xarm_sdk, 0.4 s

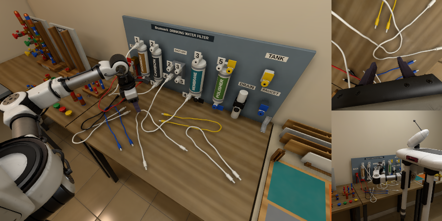R 678 138 142, 10 -9 -99, -65 -76 1, 58. Base. Camera 294 -296 684, 57 39 -72, 54 -84 -4
arm.set_servo_cartesian([677.8, 138.1, 141.7, 179.7, -7.9, -40.4])
arm.set_gripper_position(446)
base.move(0.0, 0.0, 0.0)

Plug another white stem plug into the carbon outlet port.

arm.set_servo_cartesian([617.2, 79.9, 125.1, 179.4, -17.2, -71.8])
base.move(0.1, 0.1, 0.0)
